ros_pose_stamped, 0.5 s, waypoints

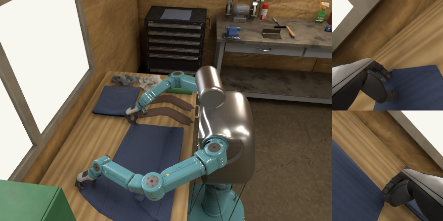R 595 -194 853, 0 0 -100, 100 -1 0, 0, tips 16 41 123, 21 56 125, 4 54 124. L 715 301 836, 0 0 -100, -99 -13 0, 37, tips 14 -21 124, 21 -73 126, 4 -73 125. Base. Camera 224 1002 1979, 10 -76 -64, -99 -13 1
right_pose: {position: {x: 0.5945, y: -0.1940, z: 0.8532}, orientation: {x: 0.710, y: 0.704, z: 0.000, w: 0.001}}
right_gripper: {position: 0.0000}
right_thumb: {thumb_x: 0.0156, thumb_y: 0.0415, thumb_z: 0.1230}
right_index: {index_x: 0.0206, index_y: 0.0555, index_z: 0.1249}
right_middle: {middle_x: 0.0038, middle_y: 0.0541, middle_z: 0.1244}
left_pose: {position: {x: 0.7150, y: 0.3008, z: 0.8360}, orientation: {x: 0.752, y: -0.659, z: 0.002, w: 0.001}}
left_gripper: {position: 0.0367}
left_thumb: {thumb_x: 0.0145, thumb_y: -0.0210, thumb_z: 0.1243}
left_index: {index_x: 0.0215, index_y: -0.0727, index_z: 0.1256}
left_middle: {middle_x: 0.0042, middle_y: -0.0728, middle_z: 0.1251}
base: {forward: 0.0000, left: 0.0000, turn_left: 0.000}

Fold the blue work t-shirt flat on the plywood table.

right_pose: {position: {x: 0.5944, y: -0.1943, z: 0.8526}, orientation: {x: 0.707, y: 0.707, z: 0.000, w: 0.001}}
right_thumb: {thumb_x: 0.0173, thumb_y: 0.0568, thumb_z: 0.1165}
right_index: {index_x: 0.0199, index_y: 0.0428, index_z: 0.1198}
right_middle: {middle_x: 0.0043, middle_y: 0.0495, middle_z: 0.1224}
left_pose: {position: {x: 0.7150, y: 0.3008, z: 0.8320}, orientation: {x: 0.752, y: -0.659, z: 0.001, w: 0.002}}
left_gripper: {position: 0.0153}
left_thumb: {thumb_x: 0.0168, thumb_y: -0.0393, thumb_z: 0.1203}
left_index: {index_x: 0.0202, index_y: -0.0600, index_z: 0.1225}
left_middle: {middle_x: 0.0042, middle_y: -0.0668, middle_z: 0.1240}
base: {forward: -0.0006, left: 0.0000, turn_left: 0.000}
